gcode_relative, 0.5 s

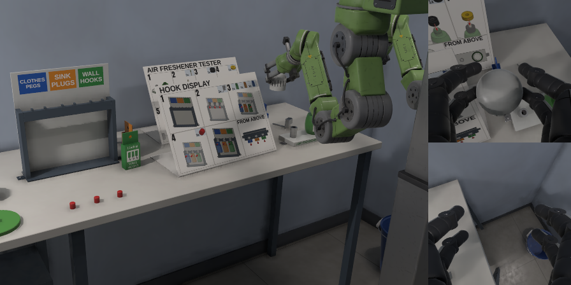R 570 -376 280, 70 -26 -67, -34 -94 1, 88, tips 19 -52 147, 18 52 147, -18 52 147, -18 -52 147. L 567 76 259, 77 -17 -62, -22 -97 0, 45, tips 19 31 147, 18 -30 147, -18 -33 147, -18 33 147. Base. Camera -830 1150 691, 80 -47 -37, -49 -87 3

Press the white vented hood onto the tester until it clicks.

T1 G91 G1 X0.1 Y-0.3 Z-0.1 A0.0 B0.0 C0.0 S88.5
T2 G91 G1 X2.8 Y-108.8 Z-33.2 A0.0 B0.1 C-10.8 S45.2
T2 M100 (middle) 0.0 1.0 -1.0
T2 M100 (ring) 0.0 -2.1 -2.0
